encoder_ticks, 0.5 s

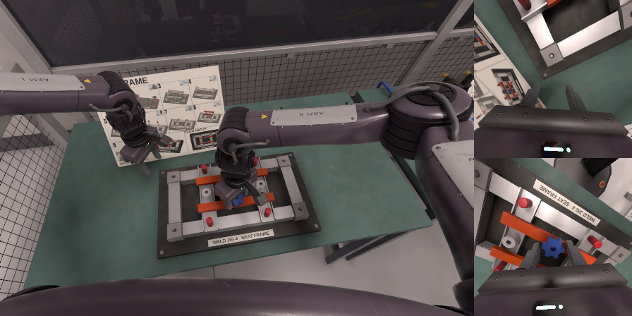R joints 82 9 -106 91 -72 -8 126, 405 19 93, 0 0 -100, -72 69 0, 53. L joints 102 42 -133 89 -55 9 -153, 508 290 101, 0 0 -100, -94 33 0, 53. Torso joints 880. Base. Head 3 56. Camera 129 5 709, 56 2 -83, 4 -100 0
2984,2151,837,3087,1225,1957,3480,53,3207,2530,530,3059,1426,2155,306,53,880,0,0,2048,2077,2681

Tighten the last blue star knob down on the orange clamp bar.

3066,2117,740,3101,1306,2030,2834,53,3208,2529,530,3060,1425,2155,306,53,880,0,0,2048,2077,2681
